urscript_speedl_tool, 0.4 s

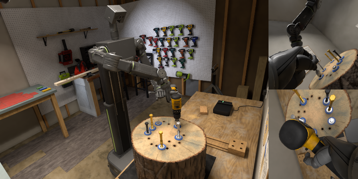R 226 468 876, 89 38 -27, -43 89 -15, 5, tips 28 27 93, 20 54 86, 4 36 75, -8 30 70, -25 43 68. L 111 524 998, -4 57 -82, 4 82 57, 0, tips 29 -55 86, 17 -35 54, 5 -34 54, -8 -32 49, -19 -32 46. Base. Camera 1566, -5 38 92, 99 12 0

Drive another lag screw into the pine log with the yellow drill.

speedl(in_tool([-0.001, 0.000, 0.001, 0.00, 0.00, 0.00]), a=5) # right
rq_move(255) # right
set_thumb([0.003, -0.003, 0.005]) # right
set_index([0.000, 0.000, 0.000]) # right
set_middle([0.000, 0.000, 0.000]) # right
set_ring([0.000, 0.000, 0.000]) # right
set_little([0.000, 0.000, 0.000]) # right
speedl(in_tool([-0.001, 0.000, 0.000, 0.00, 0.00, 0.00]), a=5) # left
rq_move(255) # left
set_thumb([0.000, 0.000, 0.000]) # left
set_index([0.000, 0.000, 0.000]) # left
set_middle([0.000, 0.000, 0.000]) # left
set_ring([0.000, 0.000, 0.000]) # left
set_little([0.000, 0.003, 0.001]) # left
set_base([0.000, 0.000, 0.000])
